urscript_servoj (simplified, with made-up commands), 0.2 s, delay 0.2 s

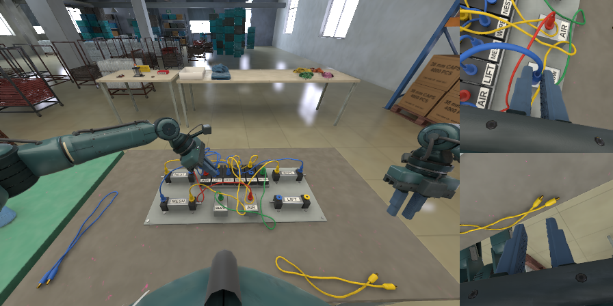R joints 88 86 -92 98 -80 103 31, 322 -469 199, -33 11 -94, -30 -95 0, 24. L joints 84 37 -91 92 107 -57 139, 496 46 196, 1 -57 -82, -100 -2 1, 11. Torso joints 425. Base. Head -2 39. Camera 115 -2 584, 78 -2 -63, -3 -100 0
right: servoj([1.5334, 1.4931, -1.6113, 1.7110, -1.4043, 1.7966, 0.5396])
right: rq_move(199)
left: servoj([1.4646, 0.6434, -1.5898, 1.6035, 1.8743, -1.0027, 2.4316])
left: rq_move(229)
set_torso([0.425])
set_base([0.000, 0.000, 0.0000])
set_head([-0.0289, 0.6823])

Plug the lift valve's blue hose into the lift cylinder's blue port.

right: servoj([1.5329, 1.4928, -1.6116, 1.7097, -1.4043, 1.7962, 0.5384])
left: servoj([1.4487, 0.5939, -1.5796, 1.5774, 1.8787, -0.9987, 2.4137])
left: rq_move(255)
set_base([0.000, 0.000, -0.0001])
set_head([-0.0276, 0.6823])
